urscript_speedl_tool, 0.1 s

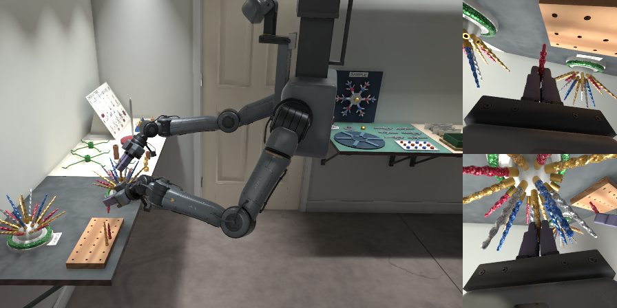R -455 690 1457, -54 70 -47, 66 1 -75, 10. L -441 729 1243, -80 51 32, -32 10 -94, 9. Base. Camera 1594, 1 39 92, 100 -3 0

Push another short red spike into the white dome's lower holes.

speedl(in_tool([0.000, 0.000, 0.000, 0.00, 0.00, 0.00]), a=5) # right
rq_move(255) # right
speedl(in_tool([0.040, -0.179, -0.001, 0.30, -0.69, -0.07]), a=5) # left
rq_move(255) # left
set_base([0.000, 0.000, 0.00])
